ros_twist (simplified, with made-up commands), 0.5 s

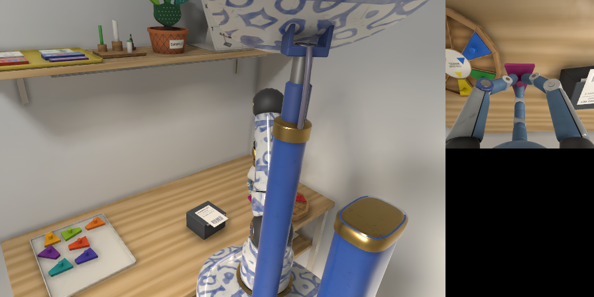R 380 -293 114, 0 1 -100, 52 86 1, 8, tips 0 -13 146, 10 6 146, -10 6 146. Base. Camera -323 517 856, 68 -59 -44, -64 -77 5

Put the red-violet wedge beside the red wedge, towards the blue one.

twist: {linear: {x: -0.092, y: -0.275, z: -0.032}, angular: {x: 0.01, y: -0.01, z: 0.64}}
gripper: {position: 0.000}
thumb: {thumb_x: 0.000, thumb_y: 0.000, thumb_z: 0.000}
index: {index_x: 0.003, index_y: -0.001, index_z: 0.002}
middle: {middle_x: 0.000, middle_y: 0.000, middle_z: 0.000}
cmd_vel: {linear: {x: 0.000, y: 0.000}, angular: {z: 0.000}}
